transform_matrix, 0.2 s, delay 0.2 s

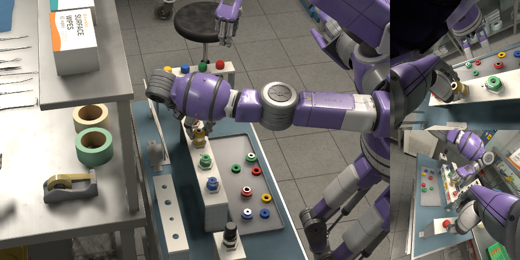R 375 -289 272, 1 -1 -100, 56 83 0, 41, tips 15 19 125, 23 75 126, 7 75 125, -10 40 66. L 522 -19 155, 0 0 -100, 94 35 0, 26, tips 15 -26 124, 24 -66 125, 7 -67 125, -10 -43 55. Base. Camera 773 1155 1268, -15 -72 -68, -98 19 1
right matrix: -0.827 0.562 0.006 0.375 0.562 0.827 -0.006 -0.289 -0.009 -0.001 -1.000 0.272; gripper: 0.041; thumb: 0.015 0.019 0.125; index: 0.023 0.075 0.126; middle: 0.007 0.075 0.125; ring: -0.010 0.040 0.066
left matrix: -0.351 0.936 0.003 0.522 0.936 0.351 -0.004 -0.019 -0.005 0.002 -1.000 0.155; gripper: 0.026; thumb: 0.015 -0.026 0.124; index: 0.024 -0.066 0.125; middle: 0.007 -0.067 0.125; ring: -0.010 -0.043 0.055
base: 0.000 0.000 0.000

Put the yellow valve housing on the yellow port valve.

right gripper: 0.040; index: 0.024 0.074 0.126; middle: 0.007 0.074 0.125
left matrix: -0.351 0.936 0.004 0.522 0.936 0.351 -0.001 -0.019 -0.003 0.003 -1.000 0.155; gripper: 0.031; thumb: 0.015 -0.023 0.125; index: 0.024 -0.069 0.126; middle: 0.007 -0.071 0.126
